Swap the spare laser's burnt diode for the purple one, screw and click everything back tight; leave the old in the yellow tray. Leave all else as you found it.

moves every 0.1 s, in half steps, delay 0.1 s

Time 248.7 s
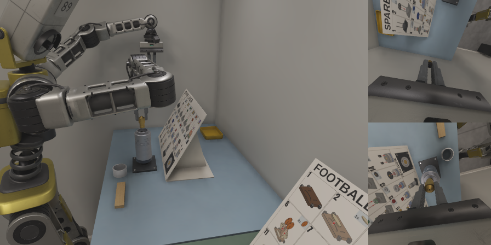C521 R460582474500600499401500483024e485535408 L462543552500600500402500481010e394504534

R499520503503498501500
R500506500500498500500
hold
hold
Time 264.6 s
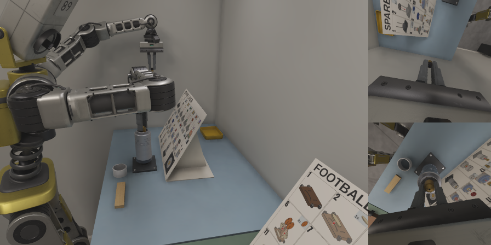C521 R460591475500600500547500588024e485538407 L462543552500600500402500481010e394503534

R500500500500616500500e498486501
R500500500500616500500
R500500500500618500500
R500500500500618500500
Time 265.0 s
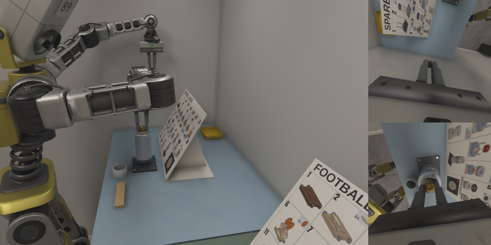C521 R460591475500600500598500520024e485536407 L461543552500600500402500481010e394504534

R503500501500618500500
R503500501500618500500
R503500501500618500500
R503500501500618500500
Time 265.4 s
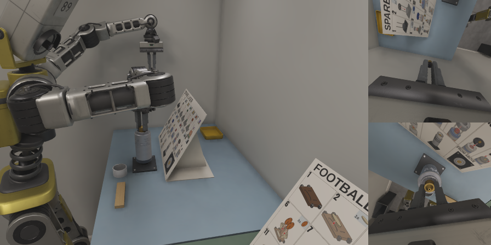C521 R459591475500600500570500428024e485534407 L461543552500600500402500481010e394504534

R503500501500618500500
R503500501500618500500
R504500500500618500500
R504500498500618500500
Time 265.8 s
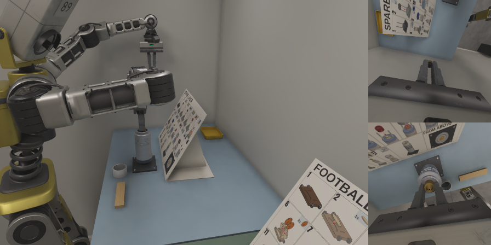C521 R459591475500600500489500401024e485533407 L461543552500600500402500481010e394504534

R504500498500618500500e499486498
R504500498500610500500
R504500498500570500500
R504500498500518500511
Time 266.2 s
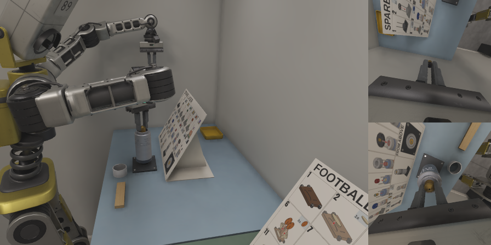C521 R459592475500600500425500434024e484531407 L461543552500600500402500481010e394503534

R504500498500454500500
R502500499500406500500
R500500500500386500500
R500500500500382500500
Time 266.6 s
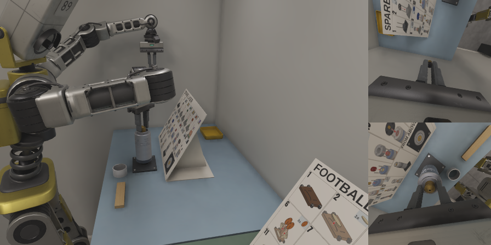C521 R460592475500600500461500408035e485532407 L462543552500600500402500481010e394503534

R500500500500382500500
R499500498500382500500
R500500500500382500500
R500500500500382500500
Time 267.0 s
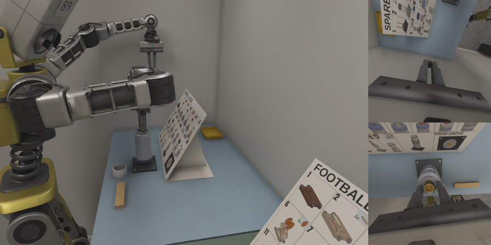C521 R460591475500600500556500417035e485535407 L462543552500600500402500481010e394503534

R500500500500382500500
R498500501500382500500
R498500501500382500500
R500500500500382500500e501500497
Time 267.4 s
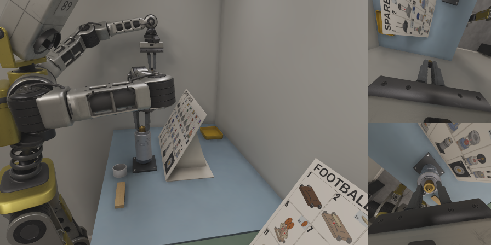C521 R460591475500600500600500492035e485536408 L462543552500600500402500481010e394503534

R500500500500382500500
R500500500500384500500
R500500500500384500500
R502500499500382500500
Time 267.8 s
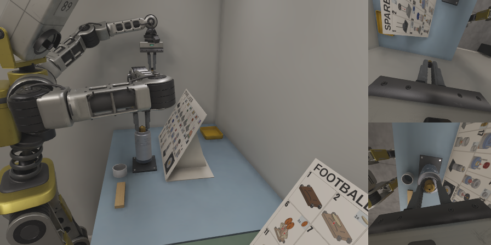C521 R460591475500600500570500572035e485537407 L462543552500600500402500481010e394503534

R500500500500382500500
R500500500500382500500
R500500500500382500500
R500500500498382501500
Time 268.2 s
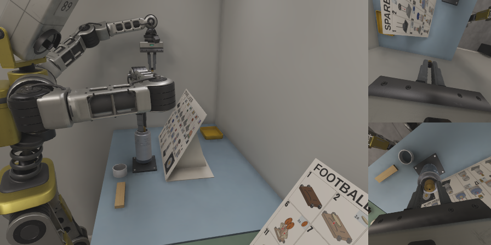C521 R460591475500600500488500599035e485539407 L462543552500600500402500481010e394503534

R500500500498382501500
R500500500500390500500
R500500500500432500500
R500500500500484500465
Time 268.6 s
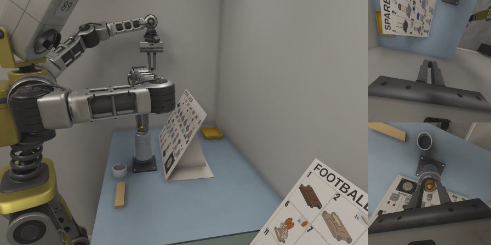C521 R460591475500600500425500566035e485540407 L462543552500600500402500481010e394503534

R500500500500546500500
R500500500500594500500e501492497
R502500499500614500500
R502500499500618500500
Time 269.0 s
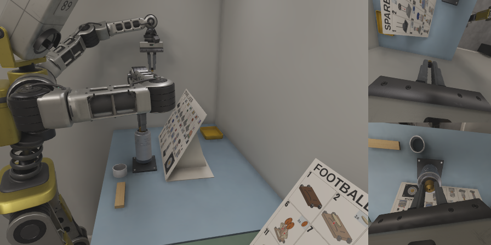C521 R459591475500600500471500596024e485538407 L462543552500600500402500481010e393503534

R502500499500620500500
R502500499500618500500
R502500499500618500500
R502500499500618500500e499486498
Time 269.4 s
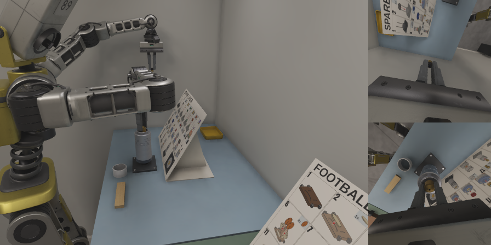C521 R459591475500600500556500583024e485538407 L461543552500600500402500481010e394503534

R502500499500618500500
R502500499500618500500
R502500499500618500500
R502500499500618500500
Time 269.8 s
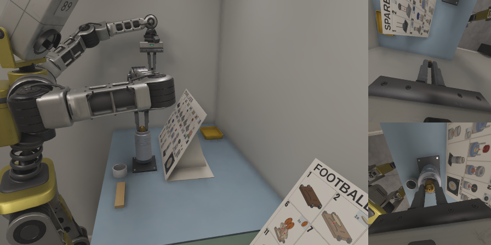C521 R460591475500600500598500519024e485536407 L461543552500600500402500481010e394503534

R502500499500618500500
R502500499500618500500
R502500499500618500500
R502500499500618500500
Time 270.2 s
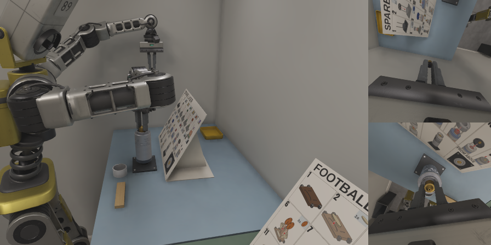C521 R460592475500600500577500437024e485535407 L462543552500600500402500481010e394503534

R502500499500622500500
R502500499500622500500
R502500499500620500500e499488498
R501500497500612500500
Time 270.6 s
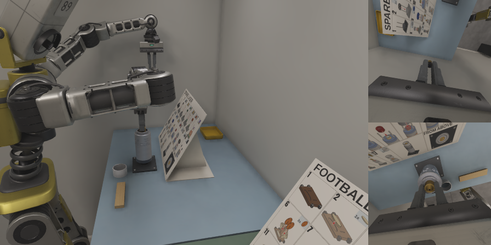C521 R460592475500600500501500400025e485534407 L462543552500600500402500481010e394503534

R499500498500572500500
R500500500500528500500
R500500500
hold
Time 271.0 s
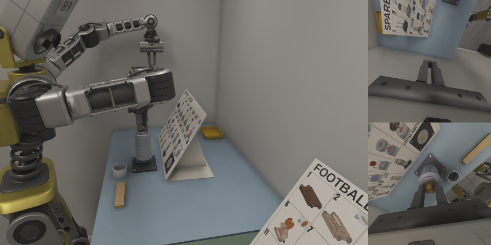C521 R460592475500600500459500409025e485532407 L462543552500600500402500481010e394503534

R500500500500500500511
hold
hold
hold
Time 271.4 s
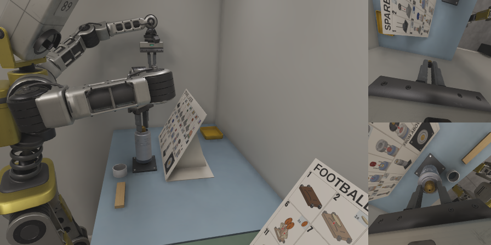C521 R460592475500600500459500409036e485532407 L462543552500600500402500481010e394503534

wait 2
R498480501
R496460502500498500500
R486462507500494500500
R472478515500492500500
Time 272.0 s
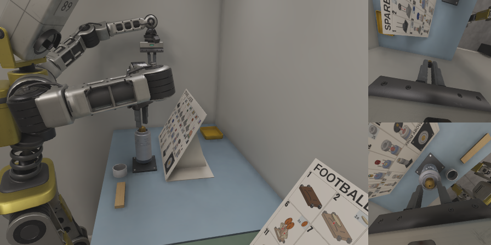C521 R459586475500600500460500408036e484530407 L462543552500600500402500481010e394503534

R452502525500488500500
R438524528500484500539
R439544514500482500500
R448556491500482500500
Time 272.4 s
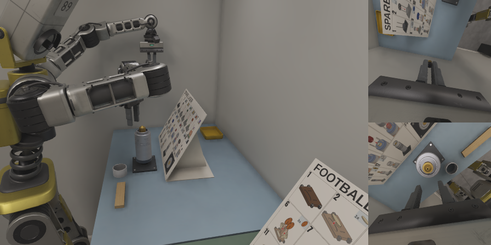C521 R448588480501600500469500405057e481530415 L462543552500600500402500481010e394503534

R459564465501482502500
R471568445501482502500
R481572429500478500500
R488576421500476500500
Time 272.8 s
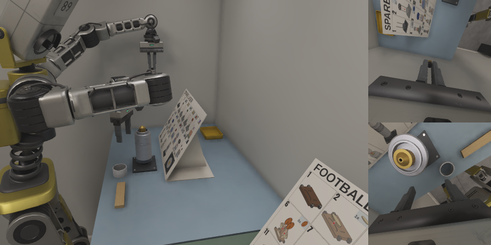C521 R440605469500600500486500401075e483538413 L462543552500600500402500481010e394503534

R491576428500478500500e514530463
R493572443498482501500
R497554468498488501500
R500534487500494500500
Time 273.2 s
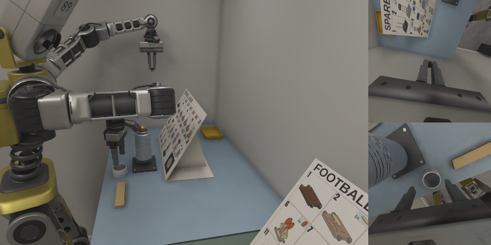C521 R438619457500600500499500400075e486545406 L462543552500600500402500481010e394504534

R501518497
R500506500500498500500
hold
hold
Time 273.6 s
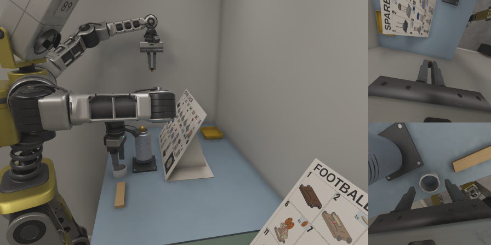C521 R438622457500600500501500400075e486546406 L462543552500600500402500481010e394503534

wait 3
R500508500
R500520500
R500532500
R500540500
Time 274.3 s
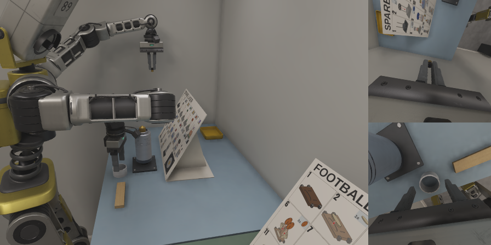C521 R438624457500600500501500400075e485547407 L462543552500600500402500481010e394503534

R500534500
R500522500
R500512500
hold
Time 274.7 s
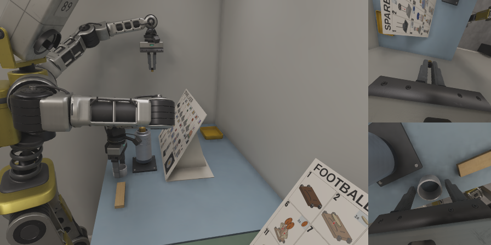C521 R438631457500600500501500400075e485552407 L462543552500600500402500481010e394503534

hold
hold
R500500500500500500460
R500500500500500500460
R500500500500500500460
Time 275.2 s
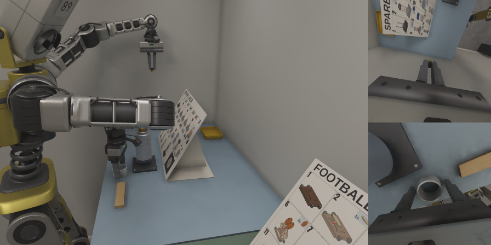C521 R438631457500600500501500400055e485552407 L462543552500600500402500481010e394503534

R500500500500500500490
R500500500500500500490
R500498500500500500490
hold
R500500500
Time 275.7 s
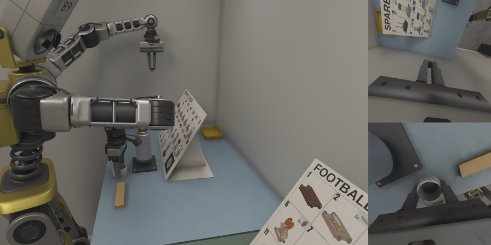C521 R438631457500600500501500400053e485552407 L462543552500600500402500481010e394503534

hold
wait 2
R500476500500496500500
R500448500500492500500
R504418503500484500500e506440495
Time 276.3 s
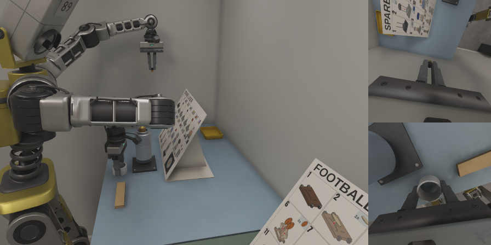C521 R438626457500600500504500400053e485549407 L462543552500600500402500481010e394503534

R505394504500476500500
R508380507500472500500
R513380511498470501500
R520390517498472501500
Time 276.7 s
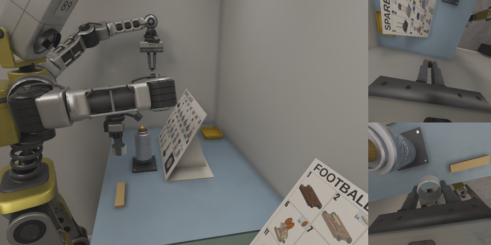C521 R440601458500600500524500403053e486533404 L462543552500600500402500481010e394503534

R528404524500474500500
R536426531500478500500
R542446537500480500500
R556466550500480500500
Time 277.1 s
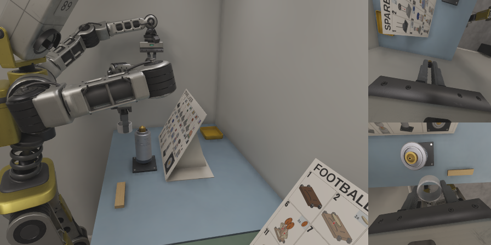C521 R448584465500600500540500409053e485526403 L462543552500600500402500481010e394503534

R567482559500478500500
R556506547500480500500
R535526529501486497500
R516534514501494497500
